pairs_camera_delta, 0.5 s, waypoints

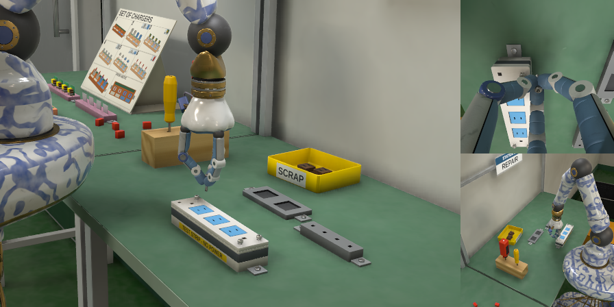R -42 43 1226, -3 96 28, 100 2 3, 0, tips 0 -6 145, 7 4 145, -7 4 145. Base. Camera 467, 3 -96 -28

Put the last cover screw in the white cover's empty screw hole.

position x=-25 y=+4 z=-15 rotation rx=+0.2 ry=-0.6 rz=+0.5 thumb thumb_x=+0 thumb_y=+7 thumb_z=-4 index index_x=-10 index_y=-6 index_z=-6 middle middle_x=+9 middle_y=-5 middle_z=-5 | base forward=+0 left=+0 turn_left=+0.0
